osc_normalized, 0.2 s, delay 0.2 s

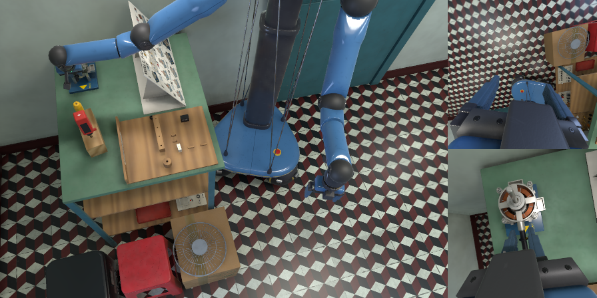R 209 -836 124, -38 -17 -91, -40 92 0, 26. L 594 231 120, 0 0 -100, 0 -100 0, 94. Base. Camera 1103 -108 1356, -46 -3 -89, -15 99 4

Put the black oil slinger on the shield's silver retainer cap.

[-0.002, -0.002, 0.091, 0.000, 0.000, 0.000, 0.37, 0.000, 0.000, 0.000, 0.000, 0.000, 0.000, -1.00, 0.000, 0.000, 0.000]
